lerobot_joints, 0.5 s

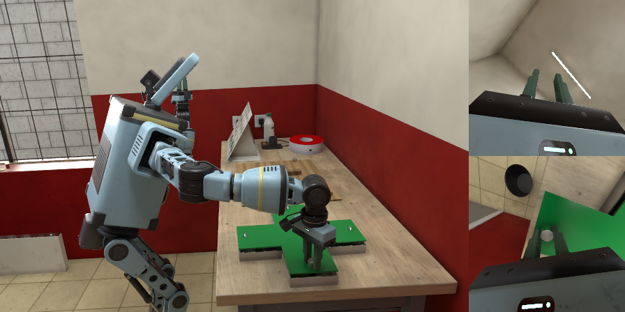R joints 83 96 -66 64 -85 87 142, 298 -771 63, -1 0 -100, -12 99 0, 24. L joints 54 -10 25 137 -59 23 133, 345 346 479, 7 4 100, -87 -49 8, 30. Torso joints 439. Base. Camera -221 -1382 635, 42 85 -32, 89 -45 -5
{"right_j1.pos": 83.3, "right_j2.pos": 95.9, "right_j3.pos": -66.0, "right_j4.pos": 64.0, "right_j5.pos": -85.1, "right_j6.pos": 86.8, "right_j7.pos": 141.5, "right_grip.pos": 21, "left_j1.pos": 53.8, "left_j2.pos": -9.8, "left_j3.pos": 24.8, "left_j4.pos": 137.4, "left_j5.pos": -59.0, "left_j6.pos": 22.8, "left_j7.pos": 133.0, "left_grip.pos": 27, "t1.pos": 438.7, "forward.pos": 0.0, "left.pos": 0.0, "turn_left.pos": 0.0}

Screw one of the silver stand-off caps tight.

{"right_j1.pos": 83.3, "right_j2.pos": 95.8, "right_j3.pos": -65.8, "right_j4.pos": 63.8, "right_j5.pos": -85.2, "right_j6.pos": 86.9, "right_j7.pos": 142.0, "right_grip.pos": 35, "left_j1.pos": 53.8, "left_j2.pos": -9.8, "left_j3.pos": 24.8, "left_j4.pos": 137.4, "left_j5.pos": -59.0, "left_j6.pos": 22.8, "left_j7.pos": 133.0, "left_grip.pos": 27, "t1.pos": 438.7, "forward.pos": -0.1, "left.pos": -0.2, "turn_left.pos": 0.0}
